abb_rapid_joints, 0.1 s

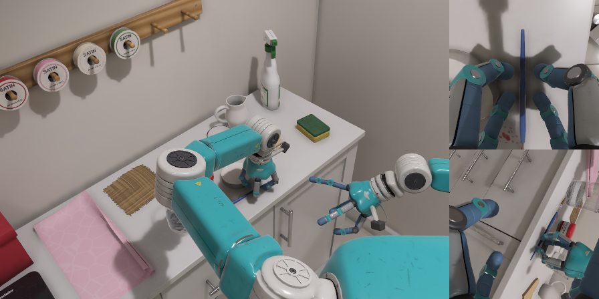R joints 72 21 -72 90 88 -38 25, 404 153 78, -5 79 -61, 68 48 55, 120, tips 0 -41 123, 93 0 111, 0 92 112, -43 0 123. L joints 76 57 -83 82 -96 72 -53, 553 328 19, 10 8 -99, -9 -99 -9, 31, tips 0 22 123, 23 0 123, 0 -23 123, -23 0 123. Torso joints 395. Camera -257 293 895, 73 11 -67, 7 -99 -8
T_ROB_R: MoveAbsJ [72.3,20.6,-72.4,90.1,87.5,-37.8,25.4], vmax, fine, tool0;
T_ROB_R: g_MoveTo 119.9;
T_ROB_R: Set_thumb [0.0,-41.1,122.8];
T_ROB_R: Set_index [92.6,0.0,110.8];
T_ROB_R: Set_middle [0.0,92.2,111.6];
T_ROB_R: Set_ring [-43.3,0.0,123.0];
T_ROB_L: MoveAbsJ [76.2,57.3,-83.2,82.0,-96.1,71.9,-53.2], vmax, fine, tool0;
T_ROB_L: g_MoveTo 31.4;
T_ROB_L: Set_thumb [0.0,22.2,123.1];
T_ROB_L: Set_index [22.5,0.0,123.0];
T_ROB_L: Set_middle [0.0,-22.6,123.3];
T_ROB_L: Set_ring [-22.8,0.0,123.2];
Set_torso [395.2];

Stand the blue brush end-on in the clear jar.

T_ROB_R: MoveAbsJ [72.3,20.6,-72.4,90.0,87.6,-37.8,25.3], vmax, fine, tool0;
T_ROB_R: Set_thumb [0.0,-41.0,122.8];
T_ROB_R: Set_index [91.8,0.0,110.7];
T_ROB_R: Set_middle [0.0,92.3,111.6];
T_ROB_R: Set_ring [-43.6,0.0,123.2];
T_ROB_L: MoveAbsJ [75.6,56.7,-83.3,81.3,-96.4,71.3,-53.4], vmax, fine, tool0;
T_ROB_L: g_MoveTo 32.1;
T_ROB_L: Set_thumb [0.0,22.3,123.1];
T_ROB_L: Set_index [22.5,0.0,123.3];
T_ROB_L: Set_middle [0.0,-22.7,123.7];
T_ROB_L: Set_ring [-22.4,0.0,123.4];
